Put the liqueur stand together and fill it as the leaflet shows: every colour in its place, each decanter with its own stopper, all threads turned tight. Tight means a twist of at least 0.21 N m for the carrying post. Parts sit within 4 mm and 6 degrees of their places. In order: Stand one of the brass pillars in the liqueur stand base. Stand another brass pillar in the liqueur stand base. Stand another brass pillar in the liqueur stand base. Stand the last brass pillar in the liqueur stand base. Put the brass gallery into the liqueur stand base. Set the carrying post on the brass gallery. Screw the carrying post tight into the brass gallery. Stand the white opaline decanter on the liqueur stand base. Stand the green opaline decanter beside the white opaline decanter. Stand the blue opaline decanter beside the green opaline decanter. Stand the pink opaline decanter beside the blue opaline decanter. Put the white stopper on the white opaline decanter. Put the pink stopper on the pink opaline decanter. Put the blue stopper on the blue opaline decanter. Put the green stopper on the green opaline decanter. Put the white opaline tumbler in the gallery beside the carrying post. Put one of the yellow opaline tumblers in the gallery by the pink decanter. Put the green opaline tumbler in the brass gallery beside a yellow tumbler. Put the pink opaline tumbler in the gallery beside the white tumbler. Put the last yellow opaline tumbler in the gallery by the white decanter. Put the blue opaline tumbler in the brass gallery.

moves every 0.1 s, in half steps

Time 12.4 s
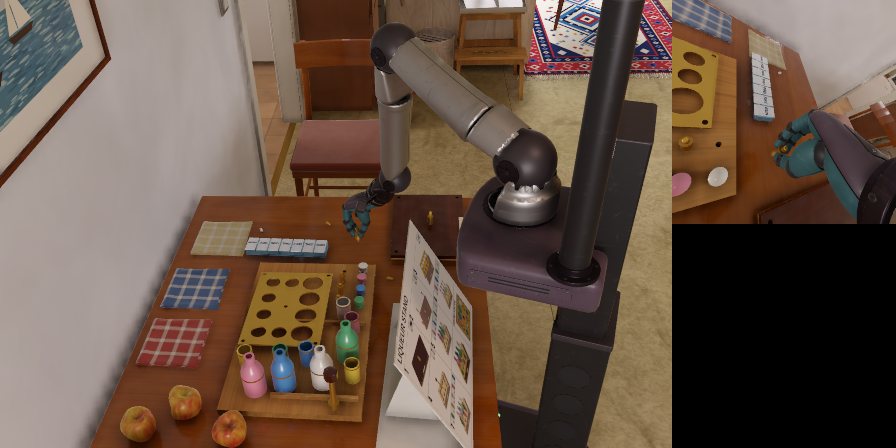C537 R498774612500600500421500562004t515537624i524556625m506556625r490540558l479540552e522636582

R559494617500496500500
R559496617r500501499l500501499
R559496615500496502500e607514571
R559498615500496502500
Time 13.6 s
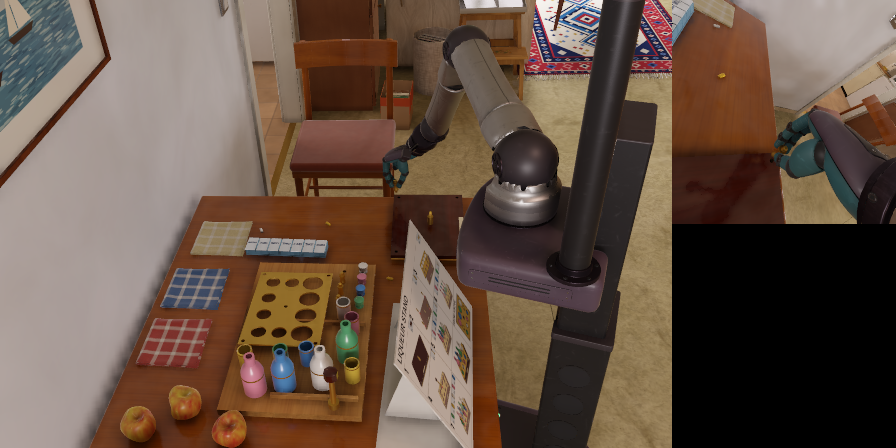C537 R525776668500600499418500557004t515537624i524556625m506555625r490542556l478541551e562649608

R512514521
hold
hold
R502498498502500500500
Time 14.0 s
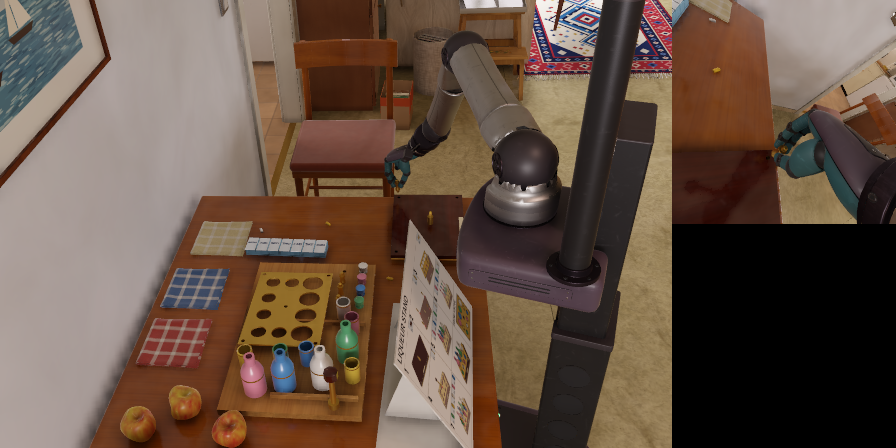C537 R526777670500600500418500557004t515537624i524556625m506555625r490542556l478541551e561653609

hold
hold
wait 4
R500496496
hold
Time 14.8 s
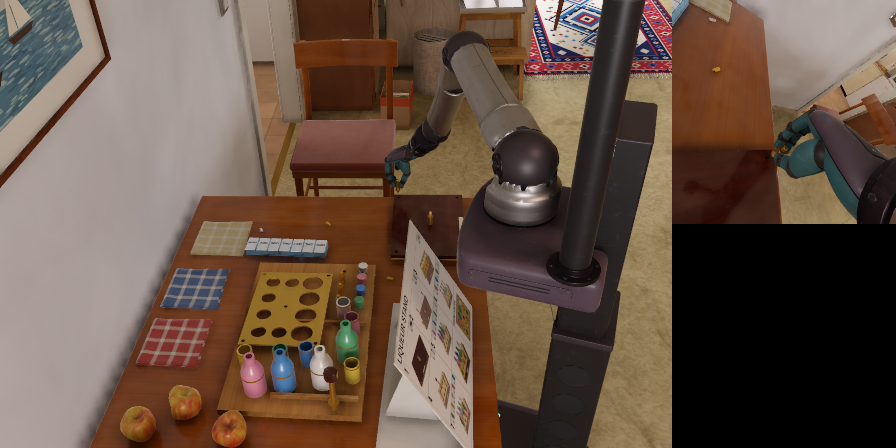C537 R526777670500600500418500557004t515537624i524556625m506555625r490542556l478541551e562653609

hold
hold
R502506498
R502514498
R502516496
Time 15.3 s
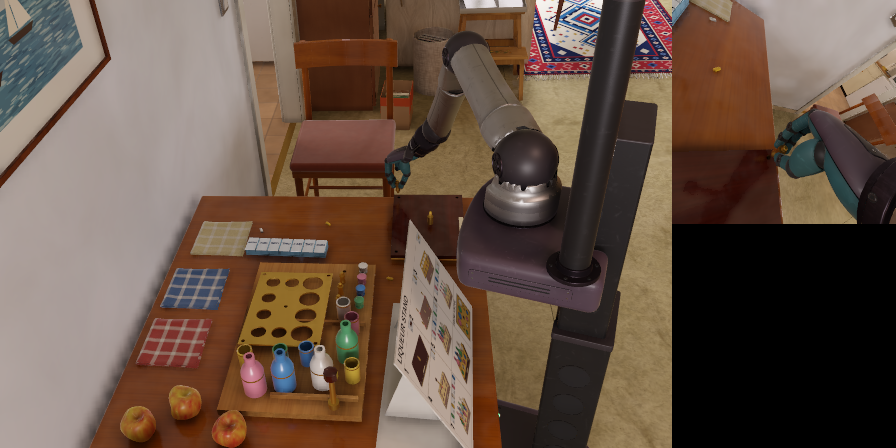C537 R526778670500600500418500557004t515537624i524556625m506555625r490542556l478541551e562654609

R500510498
R500504496
hold
hold
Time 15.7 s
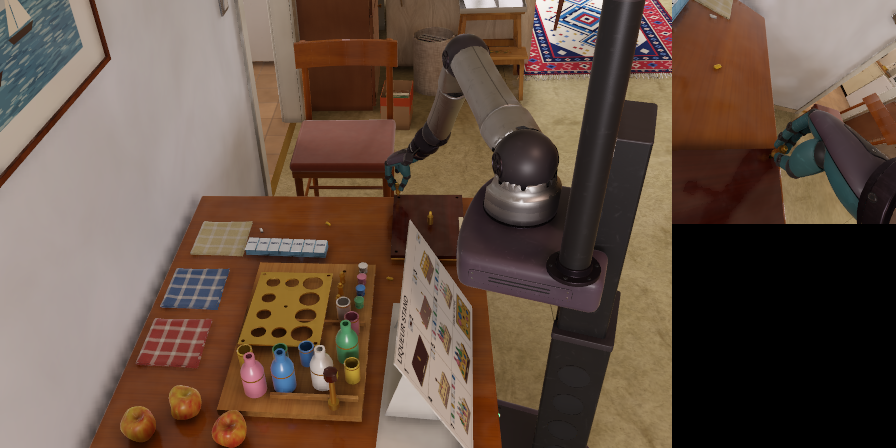C537 R526780669500600500418500557004t515537624i524556625m506555625r490542556l478541551e562655609

R502498498
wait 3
R502502498i499494497m500496499r500501499
R502504498
R502508498
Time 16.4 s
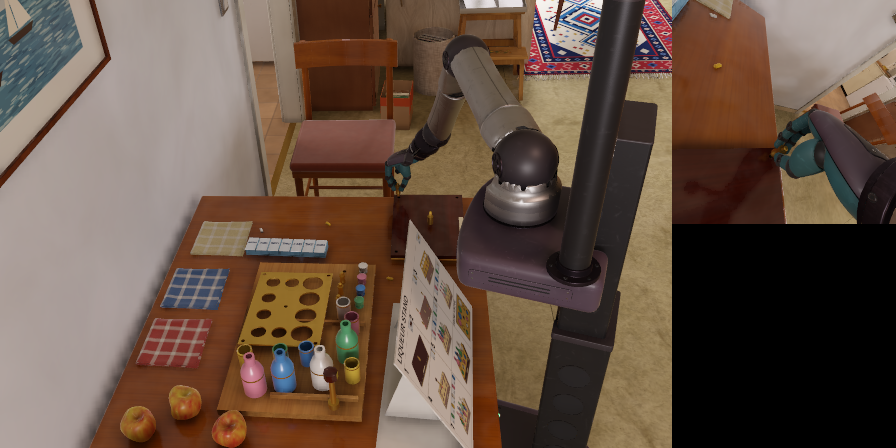C537 R526781669500600500418500557004t515537624i524556625m506555625r490543556l478541551e562655609

R500508498
R500508498
R500508498
R502508498
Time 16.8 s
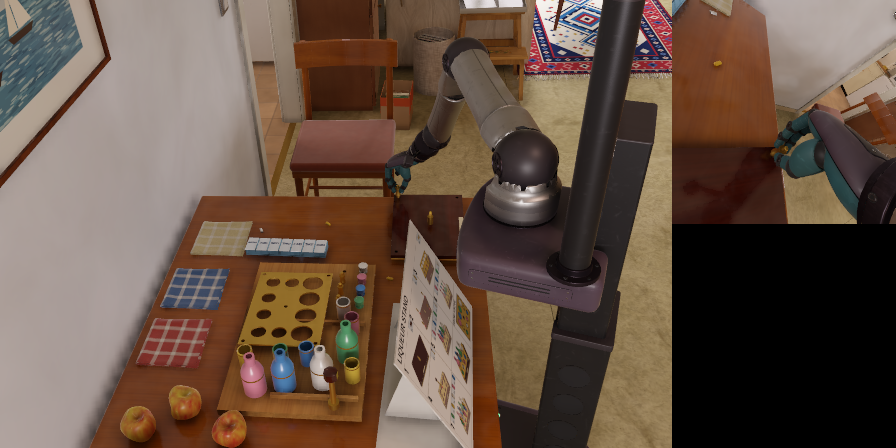C537 R526782670500600500418500557004t515537624i524556625m507555625r490543556l478541551e562657609

R502510496
R500498498
R500496496
hold
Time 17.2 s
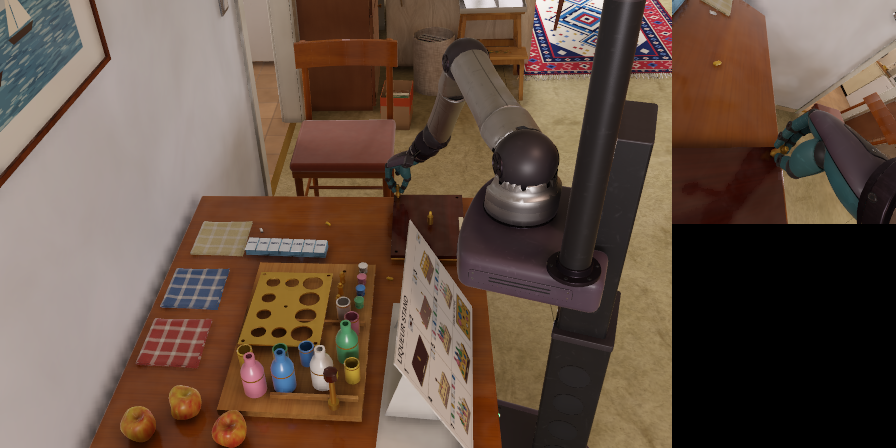C537 R526782670500600500418500557004t514537624i524556624m506555625r490543556l478541551e562657609

hold
Rt502509497i499495499
hold
hold
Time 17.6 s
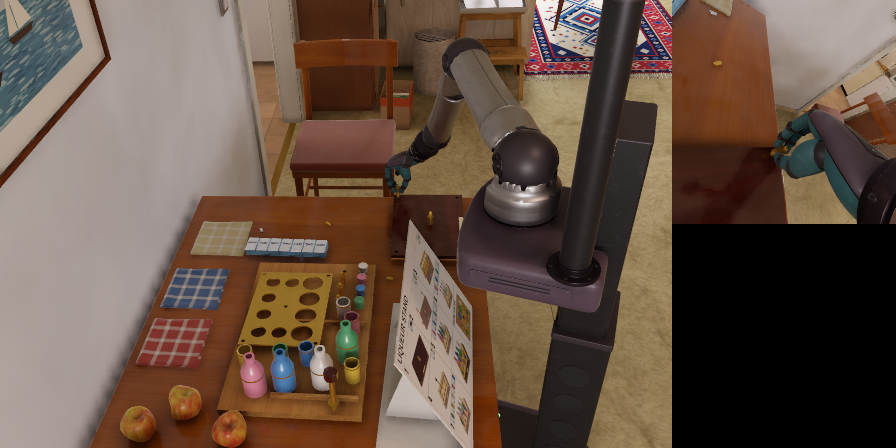C537 R526782670500600500418500557004t515537624i524556625m506555625r490543556l478541551e562657609

R500492496
R502488496
hold
R500490498
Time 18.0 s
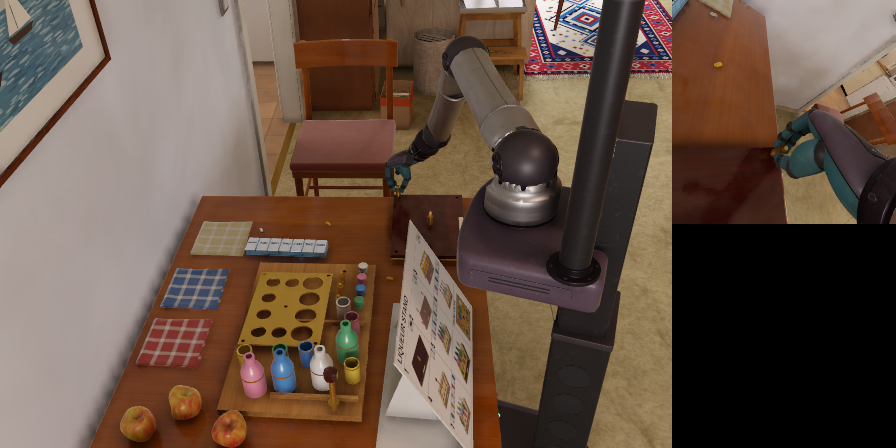C537 R526781669500600500418500557004t515537624i524556625m507555625r490543556l478541551e562656609

hold
hold
hold
R502498498
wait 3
R502500500
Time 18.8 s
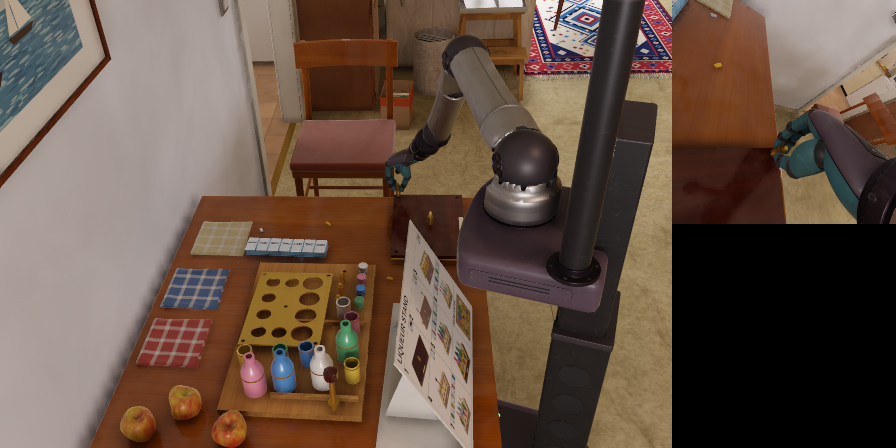C537 R526781669500600500418500557004t515537624i524556625m507555625r490543556l478541551e562655609

R502502500
R502504500
R502506498
R502506498
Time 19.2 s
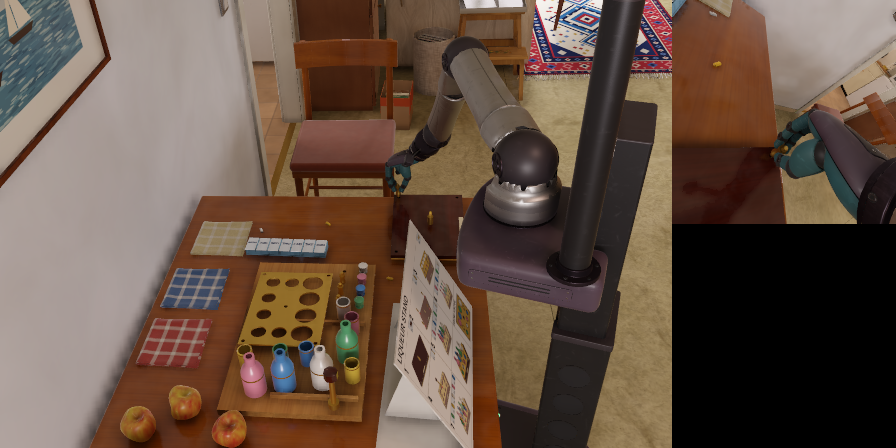C537 R526781670500600500418500557004t515537624i524556625m507555625r490543556l478541551e561656609

R502508498t503509498m499495498
R502508498
R502508496
R500506496t501507498m500498499
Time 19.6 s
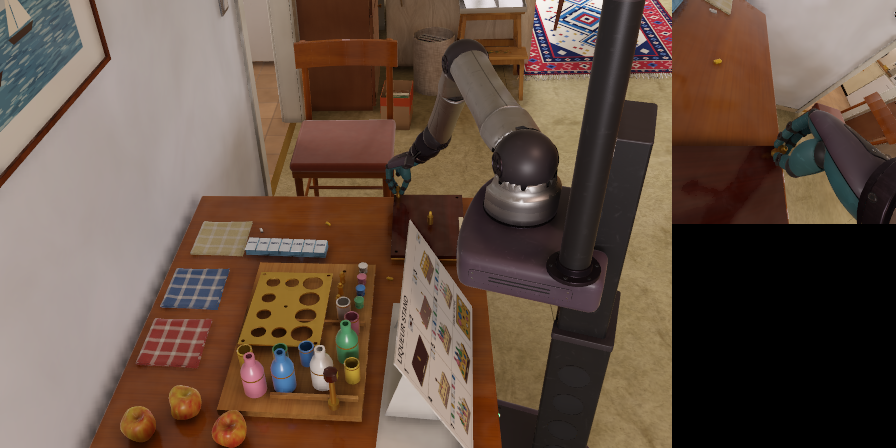C537 R527783670500600500418500557003t516537624i524556625m506554625r490543556l478541551e562658610

R500506498t500505498i498495498m500500499
R500506498
R500506498r500500501
Rt501506498
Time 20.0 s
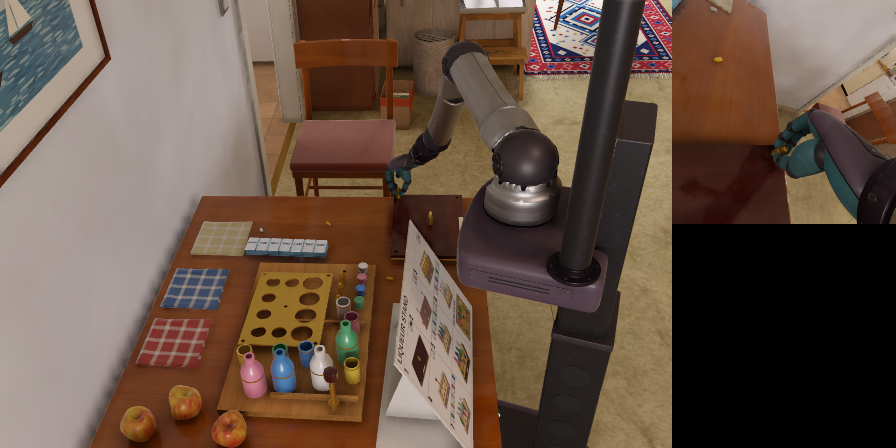C537 R527784670500600500418500557004t516536624i523556625m506554624r490543556l478541551e562659610

R500498498
Rt501509497
Rr500500499
hold
